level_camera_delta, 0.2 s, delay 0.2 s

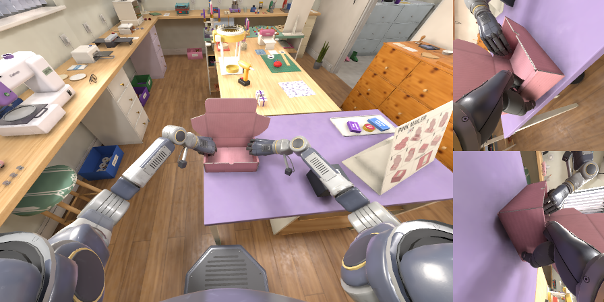R 135 598 476, -19 77 62, -98 -13 -13, 5, tips 15 34 124, 21 54 125, 4 55 125, -13 55 122, -28 57 109. L -97 599 459, -10 92 39, -99 -9 -5, 9, tips 15 -35 125, 21 -58 126, 4 -60 125, -13 -58 121, -28 -55 109. Base. Head -2 51. Camera 1426, 0 78 62, 100 0 0

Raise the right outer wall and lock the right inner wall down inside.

R503501493500494501495t502516495i499492497m500497499r500497499l500499500 L503500483500494500491t501487495i500510497m500504498r500499500l501502500
